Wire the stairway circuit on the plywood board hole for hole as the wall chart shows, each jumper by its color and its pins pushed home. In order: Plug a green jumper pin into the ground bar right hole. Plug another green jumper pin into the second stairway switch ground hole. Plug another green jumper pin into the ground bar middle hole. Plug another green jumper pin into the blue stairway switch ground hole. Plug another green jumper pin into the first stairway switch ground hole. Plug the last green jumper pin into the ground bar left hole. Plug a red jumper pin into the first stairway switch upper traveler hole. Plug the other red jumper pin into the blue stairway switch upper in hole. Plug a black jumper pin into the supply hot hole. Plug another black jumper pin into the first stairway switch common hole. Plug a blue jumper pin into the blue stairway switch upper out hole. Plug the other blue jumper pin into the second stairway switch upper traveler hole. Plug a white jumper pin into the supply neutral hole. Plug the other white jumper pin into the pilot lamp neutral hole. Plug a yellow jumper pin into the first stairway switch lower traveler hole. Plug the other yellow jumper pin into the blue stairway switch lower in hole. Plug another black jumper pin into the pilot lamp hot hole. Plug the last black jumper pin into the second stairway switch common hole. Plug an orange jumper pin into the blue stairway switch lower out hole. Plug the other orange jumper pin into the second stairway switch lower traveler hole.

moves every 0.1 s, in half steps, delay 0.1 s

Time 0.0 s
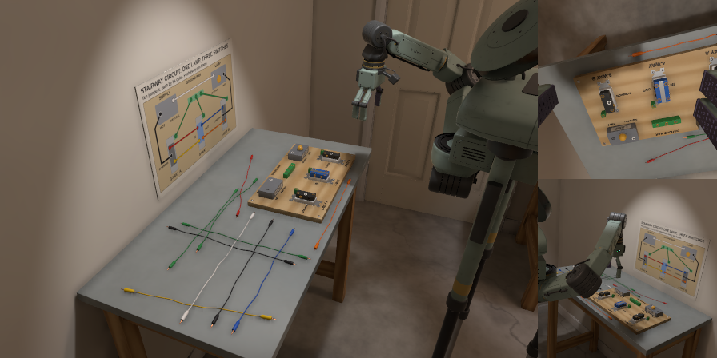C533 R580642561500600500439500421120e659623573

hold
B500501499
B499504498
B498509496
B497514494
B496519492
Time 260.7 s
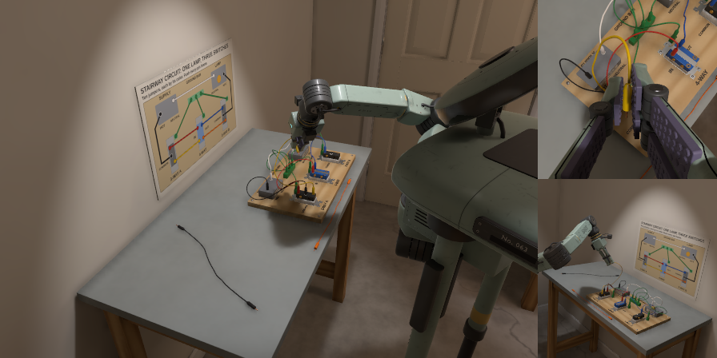C533 R523650532479579558595501533007e624631509

R542524589523470510500
R540538590523468513500
R541546585521468514500
R541556565521468514500
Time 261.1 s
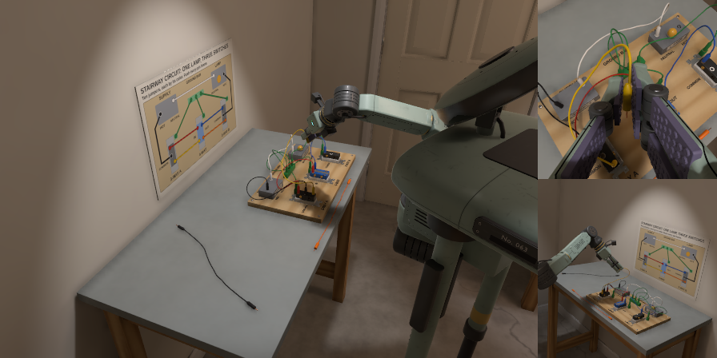C533 R532656551460566563585501553007e642653505

R542566543520468515500
R543576519518470516500
R541580501515472516500
R535576490513478513500
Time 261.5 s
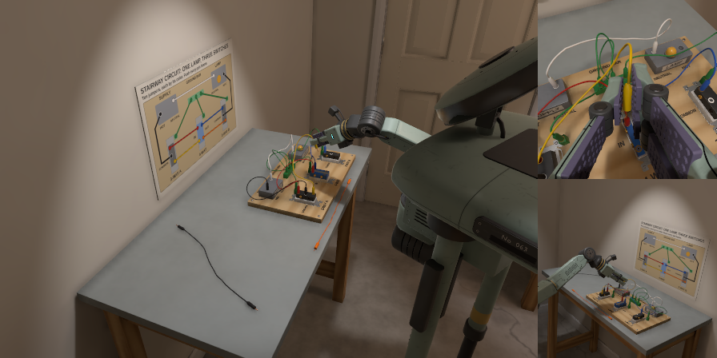C533 R541670559440552560571500571007e656682492

R526568487509484508500
R514554492504490505500
R506540495
R502526499500498500500
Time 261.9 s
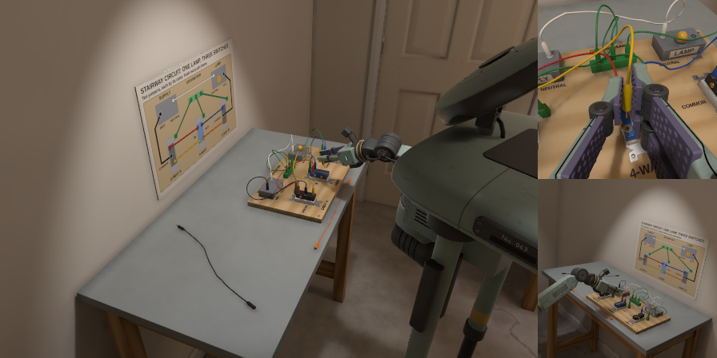C533 R546683557430545556563500578007e659696481

R500516500
R500508500
hold
hold
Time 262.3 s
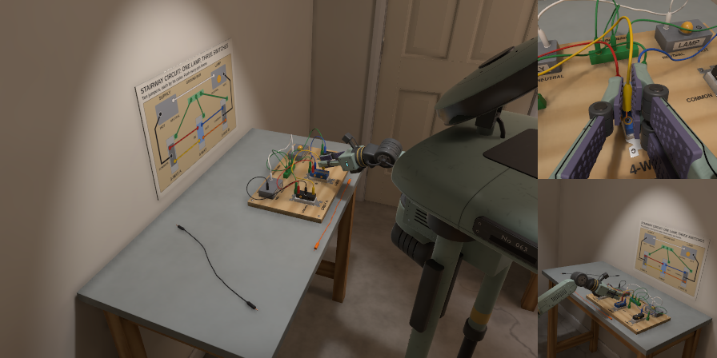C533 R546686557430545556563500578007e659698481

hold
R501504502
R502508503
R500510503
R497510502
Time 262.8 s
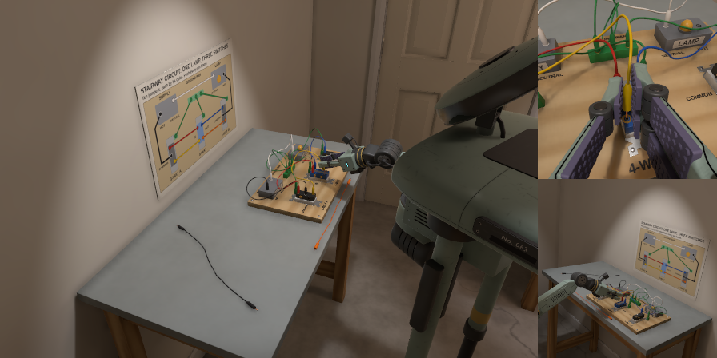C533 R546687557430545556563500578007e659698480

R495510504
R497508502
R498506501
R498506501
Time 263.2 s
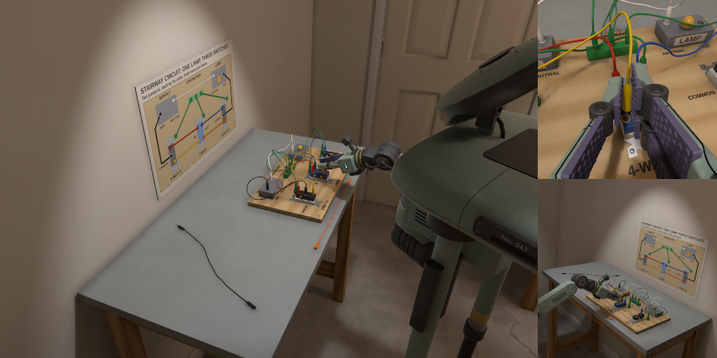C533 R546688557430545556563500578007e658699480

hold
hold
R502504499
R505504496
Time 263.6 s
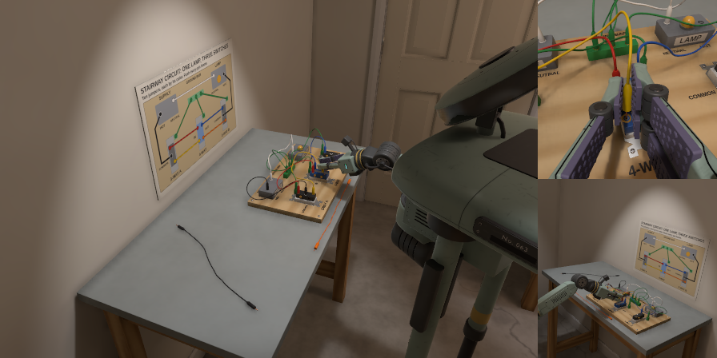C533 R546688557430545556563500578007e658700480

R506504495
R508504494
R509504493
R511504491
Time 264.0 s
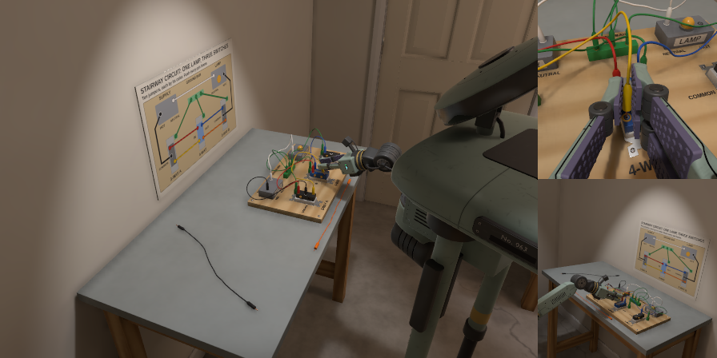C533 R546688557430543557563499578007e658701479

R511504491
R510506490
R507510492
R505516496
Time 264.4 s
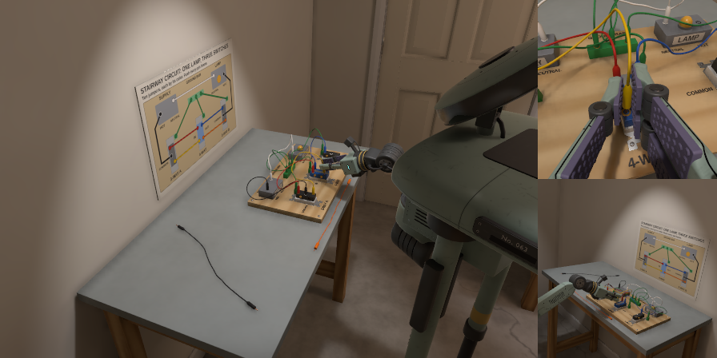C533 R548688556430543557563499578007e659701477

R503520498
R503524498
R500526500
R498524501
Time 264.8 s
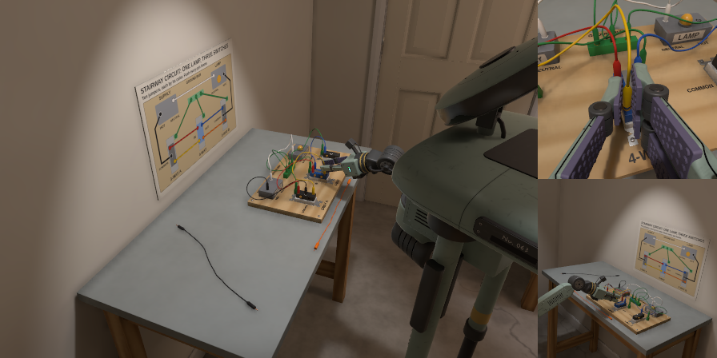C533 R548690555430543557563499578007e659703476

hold
hold
hold
R500510500
R500502500495500497510
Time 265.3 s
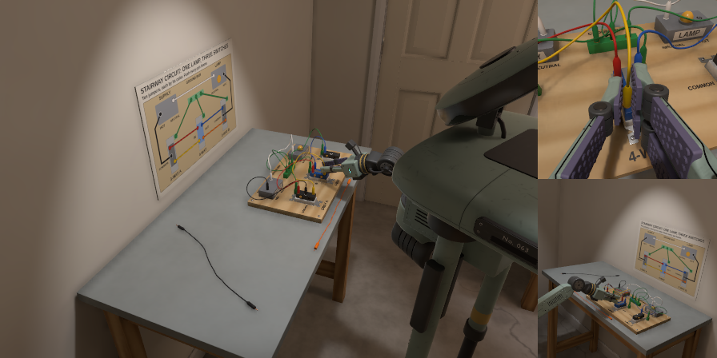C533 R548690555430542557563499578007e659703475

R500500500496500498506
hold
hold
hold
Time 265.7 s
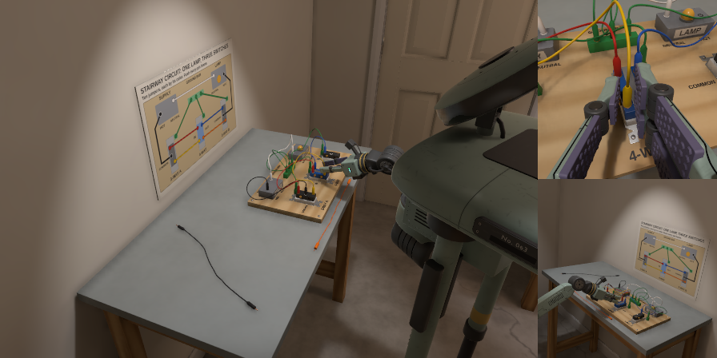C533 R548690555430544556563500578014e659702476

R505498496
R509494493
R519488485
R524484481499500498503
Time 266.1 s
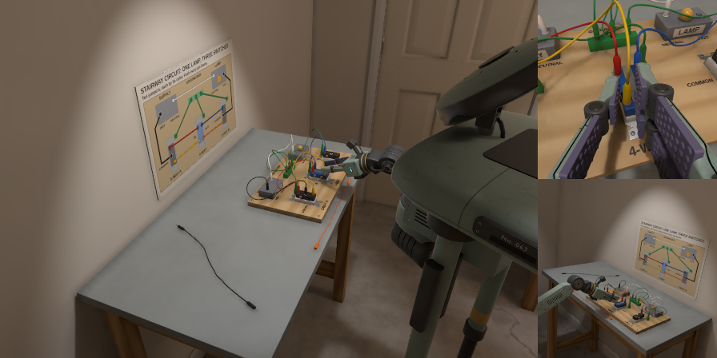C533 R550689554430544556563500578013e661701474

R522484483498500497500
R514484489496498495500
R509478493493498491500
R511468494488500484500
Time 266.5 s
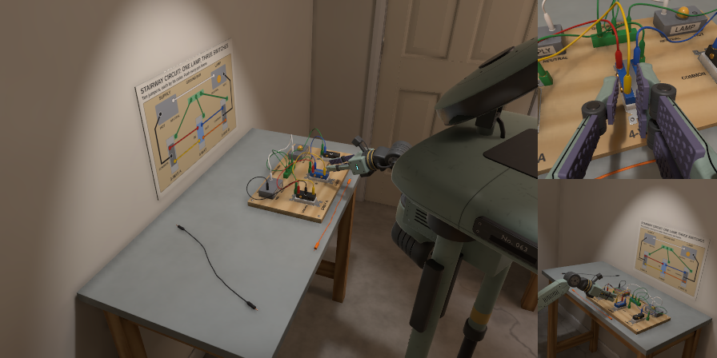C533 R554685551432549555562500578017e664696474

R509460493481500476500
R506454495479500473500
R500448490479500473500
R494448482480500475500
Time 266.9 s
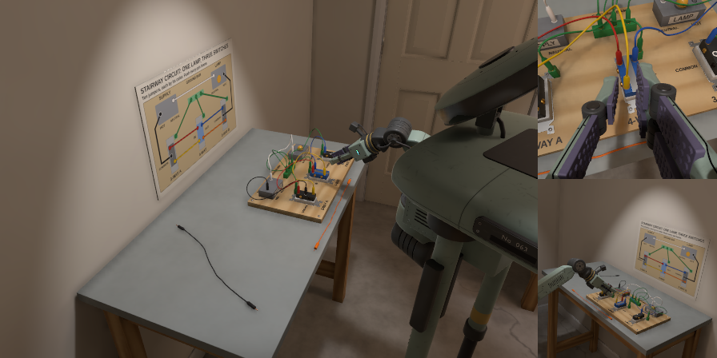C533 R555675549442567547563500578017e663674484

R486452466484502480500
R476460450489502486500
R463468430494504492500
R451478419498504497500
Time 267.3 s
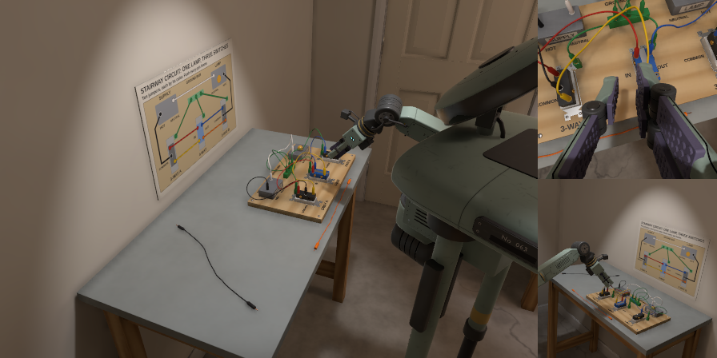C533 R550666539451577541564500577017e659657490

R442490413500504500500
R436498415498504501500
R427500420498504501500
R419500429
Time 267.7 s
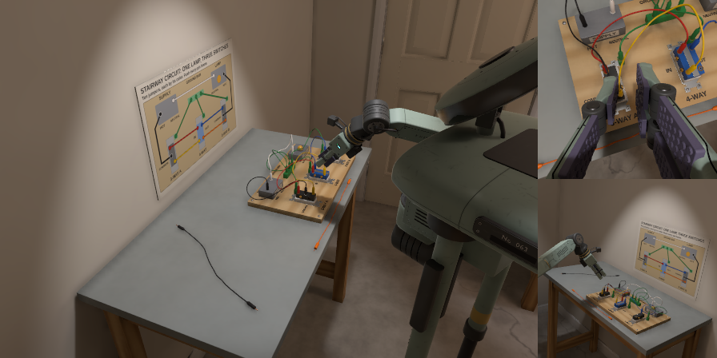C533 R539665523452577543567500575016e655648493

R413500431500502500500
R412500434500504500500
R418500427497504500500e396448552
R431500425496504498500e386480559
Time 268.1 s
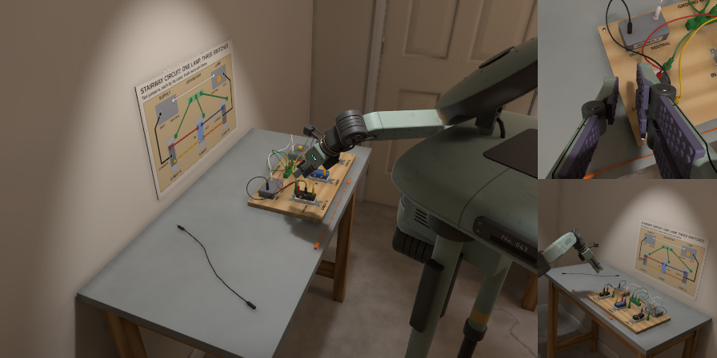C533 R519665507454577544569500572017e633630504

R443500415495502497500e374504563
R460502407492502493500e382496544
R477502396489502489500e384488530
R489500392487502487500e387480515
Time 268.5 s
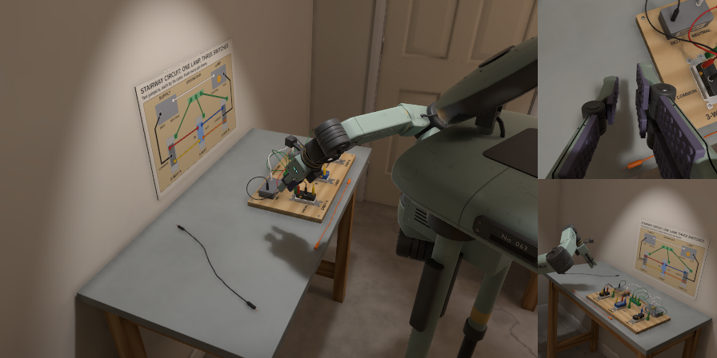C533 R510665488459582540570500571016e608629514

R493500388486502486500e394468502
R495502390484500482500e402458488
R486504391482500481500e385474489
R477508396481500482500e381484484
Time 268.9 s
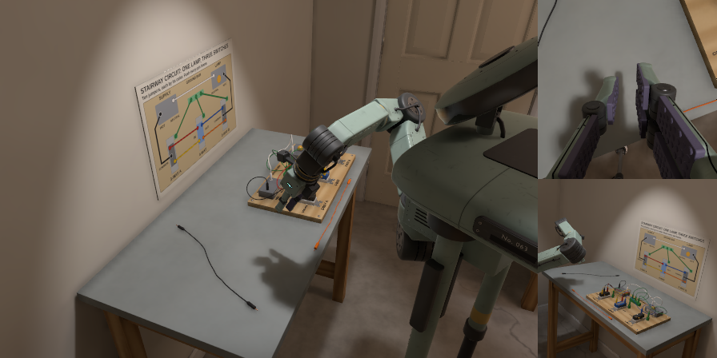C533 R508665464469590532571500570016e585622513

R466518405481500482500e377502482
R460528407480500480500e374516479
R458544414481498482500e387522477
R457556417481498482500e403520474
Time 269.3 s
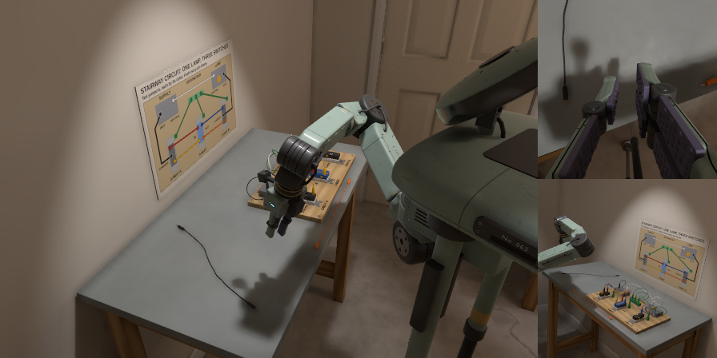C533 R500671445482597519571499570017e560624508

R457564417481500482500e408524470
R458564421479500483500
R464558432482500486500
R470550442484500487500
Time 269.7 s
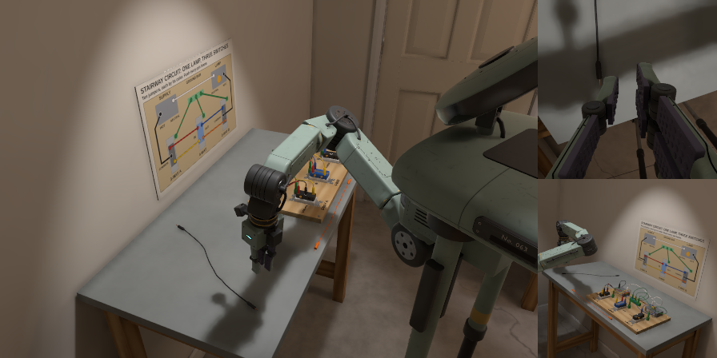C533 R492684428495600506571499570016e542629502

R478536456488500491500
R485524471491500495500
R493510488
hold
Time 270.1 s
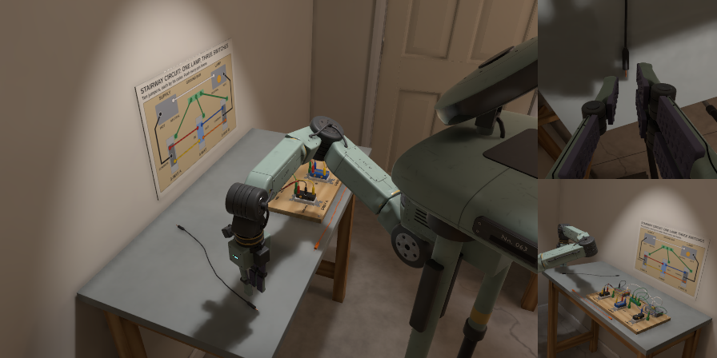C533 R488690422501600500571499570017e535633499

hold
R500500500
R500502500
R497510502
R493520508500498500500
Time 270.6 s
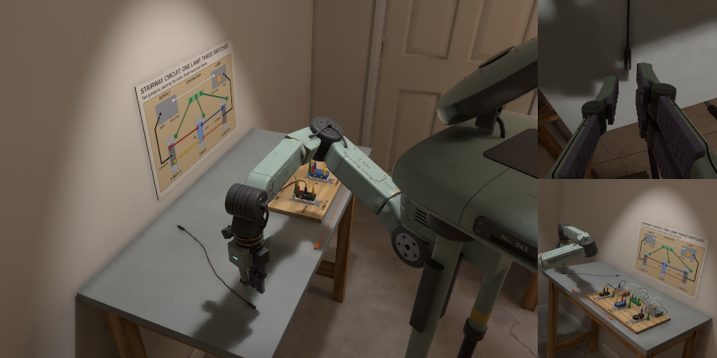C533 R488691422500600500571500570017e535633499

R487534513
R484544515500498500500
R484548515
R487544510
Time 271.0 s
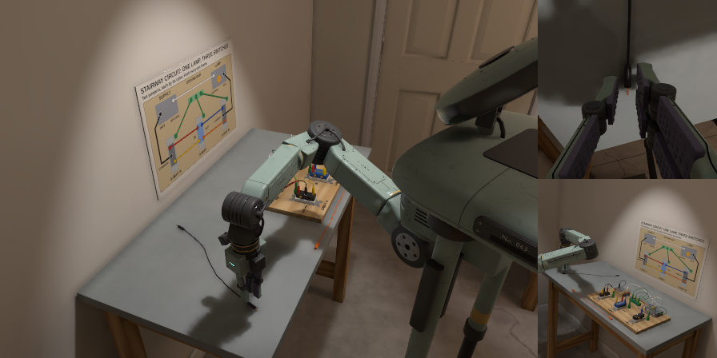C533 R485699424501600500570500571016e534638500

R494534505
R498526501
R498516501
R500510500
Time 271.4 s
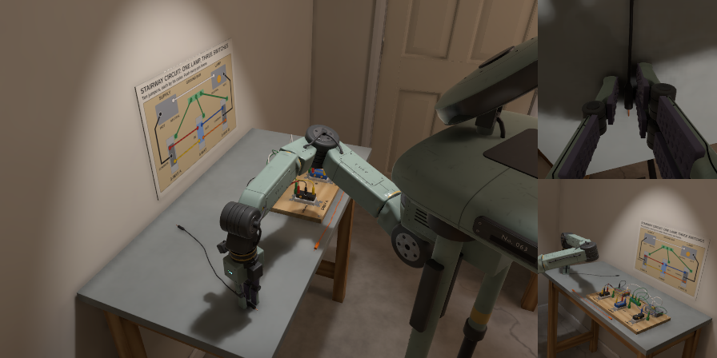C533 R484705425500600500570500571016e534640501

R500504500
hold
R500504500500500500492
R500504500500500500492
R500504500500500500492
R500504500500500500494
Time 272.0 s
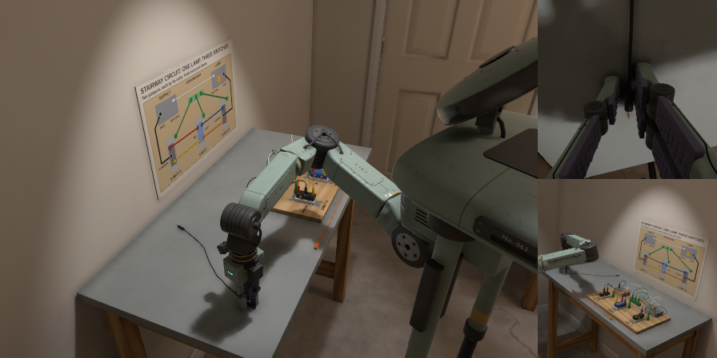C533 R484705425500600500570500571008e534640501

hold
hold
hold
hold
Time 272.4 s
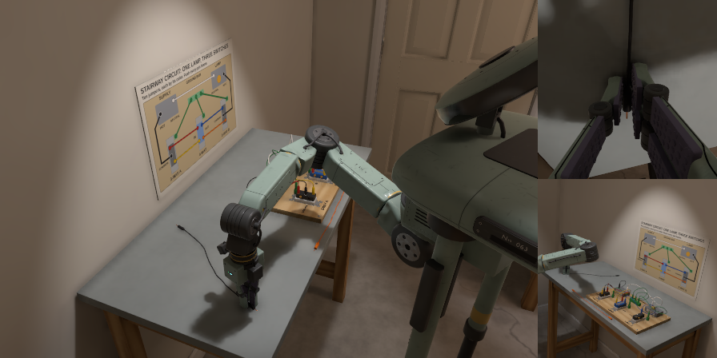C533 R484705425500600500570500571007e534640501

R500500500
R500492500e500506503
R500480500e501498502
R500466500
R500456500
R500460500
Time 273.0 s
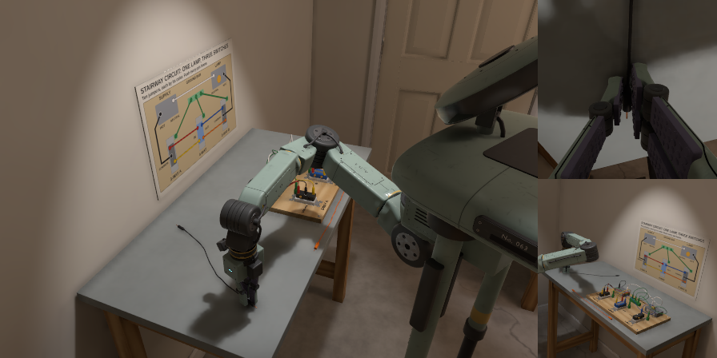C533 R484700425500600500570500571007e534638501

R500472500
R500484500
hold
hold
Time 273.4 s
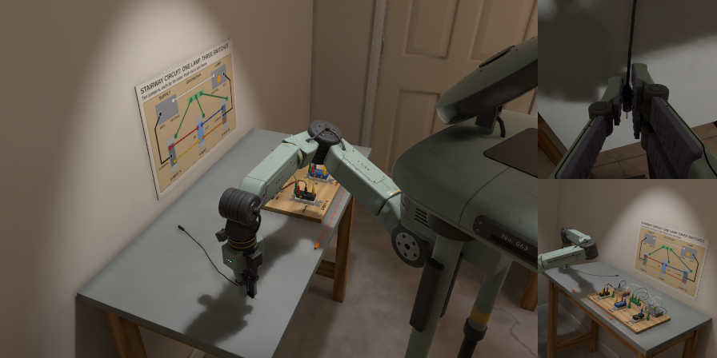C533 R484695425500600500570500571007e535636500

hold
R499490508501500502500
R499476518502498503500
R499456531505498506500
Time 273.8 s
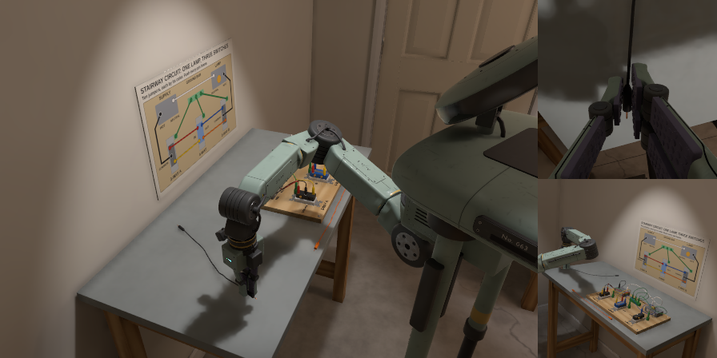C533 R484693426499600501570500571007e536635501

R498438542508500507500
R496424557510500510500
R496418567511498511500e548468516
R496428579511498511500
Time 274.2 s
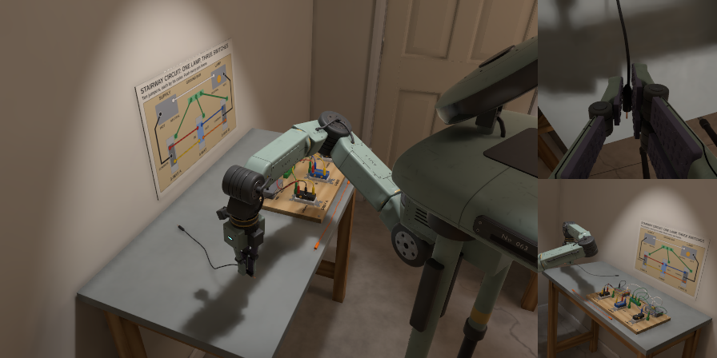C533 R484680436493600506569500572007e545628503

R495446588511498511500
R494468599511498511500
R494484609511500511500
R493496615511500511500
